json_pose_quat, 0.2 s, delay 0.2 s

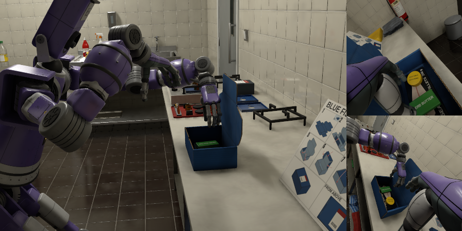R 456 -201 1174, 12 13 -98, 70 70 18, 96, tips 15 -17 120, 21 110 122, 4 111 123, -13 112 119. L 650 37 990, 0 0 -100, -9 100 0, 59, tips 15 -10 124, 21 -84 126, 4 -83 126, -12 -84 122. Base. Camera 419 -1331 1420, 7 96 -28, 100 -8 -4
{"right": {"position": [0.456, -0.201, 1.174], "rotation": [0.033, 0.381, 0.920, 0.082], "gripper": 0.096, "thumb": [0.015, -0.017, 0.120], "index": [0.021, 0.110, 0.122], "middle": [0.004, 0.111, 0.123], "ring": [-0.013, 0.112, 0.119]}, "left": {"position": [0.650, 0.037, 0.990], "rotation": [0.002, 0.044, -0.999, 0.001], "gripper": 0.059, "thumb": [0.015, -0.010, 0.124], "index": [0.021, -0.084, 0.126], "middle": [0.004, -0.083, 0.126], "ring": [-0.012, -0.084, 0.122]}, "base": [0.000, 0.000, 0.000]}

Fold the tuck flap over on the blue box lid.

{"right": {"position": [0.468, -0.203, 1.146], "rotation": [-0.023, 0.448, 0.885, 0.124], "thumb": [0.015, -0.030, 0.112], "index": [0.021, 0.125, 0.111], "middle": [0.004, 0.126, 0.112], "ring": [-0.013, 0.125, 0.110]}, "left": {"position": [0.643, 0.039, 1.005], "rotation": [0.004, 0.091, -0.996, 0.014], "gripper": 0.080, "thumb": [0.015, 0.004, 0.124], "index": [0.021, -0.097, 0.126], "middle": [0.004, -0.097, 0.126], "ring": [-0.012, -0.098, 0.122]}}
